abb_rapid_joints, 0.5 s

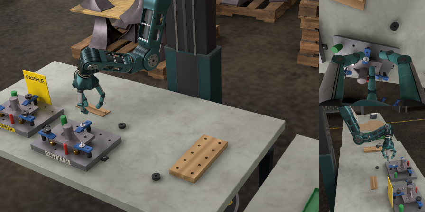R joints 15 12 105 -44 -112 -106, 405 -157 136, 0 0 -100, 30 95 0, 43, tips 0 -29 153, 26 15 152, -26 15 153. Torso joints 820. Base. Camera 1514 1020 1080, -68 -51 -52, -56 82 -8
MoveAbsJ [14.5,12.4,104.7,-44.0,-112.1,-106.0], vmax, fine, tool0;
g_MoveTo 42.7;
Set_thumb [0.0,-29.3,152.7];
Set_index [25.7,14.9,152.0];
Set_middle [-26.0,15.0,152.6];
Set_torso [819.9];
Set_base [0.0,0.0,0.0];

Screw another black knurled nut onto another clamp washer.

MoveAbsJ [6.0,-7.1,118.0,-42.2,-106.6,-103.2], vmax, fine, tool0;
g_MoveTo 42.9;
Set_index [25.9,15.0,152.1];
Set_middle [-26.5,15.0,152.5];
